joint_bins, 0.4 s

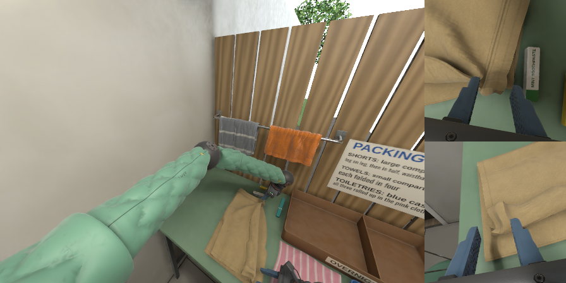R joints 28 64 -77 132 -144 20 4, 448 -110 74, 28 78 -56, 94 -34 0, 40. L joints 85 -5 -119 61 -97 79 -40, 868 -145 89, 14 38 -92, 94 -35 0, 40. Torso joints 831. Base. Camera 153 15 820, 86 22 -46, 25 -97 -1

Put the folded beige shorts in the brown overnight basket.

132 135 128 135 132 136 129 92 131 131 133 133 131 127 127 93 128 128 128 128
